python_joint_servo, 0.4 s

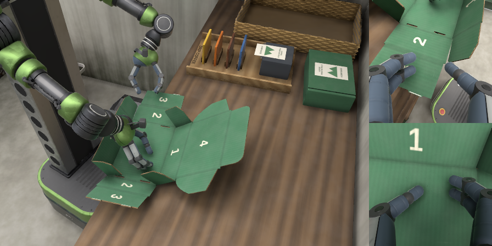R joints 2 -4 75 47 -70 29, 496 -131 840, 57 16 -81, 46 -88 15, 40, tips 0 -20 142, 12 37 146, -12 37 146. L joints 12 -18 84 53 -96 -7, 336 86 870, 47 -62 -63, -81 -58 -4, 46, tips 0 32 145, 12 -31 147, -12 -31 147. Torso joints 813. Base. Camera 934 -601 1687, -36 56 -74, 84 54 0
right.servo_j([0.028, -0.066, 1.302, 0.829, -1.217, 0.499])
right.gripper.move(0.040)
right.move_thumb(0.000, -0.020, 0.142)
right.move_index(0.012, 0.037, 0.146)
right.move_middle(-0.012, 0.037, 0.146)
left.servo_j([0.208, -0.321, 1.468, 0.927, -1.668, -0.117])
left.gripper.move(0.046)
left.move_thumb(0.000, 0.032, 0.145)
left.move_index(0.012, -0.031, 0.147)
left.move_middle(-0.012, -0.031, 0.147)
torso.move(0.813)
base.move(0.000, 0.000, 0.000)

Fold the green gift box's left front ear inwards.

right.servo_j([0.017, -0.062, 1.272, 0.808, -1.187, 0.498])
right.gripper.move(0.057)
right.move_thumb(0.000, -0.039, 0.147)
left.servo_j([0.206, -0.320, 1.468, 0.927, -1.668, -0.114])
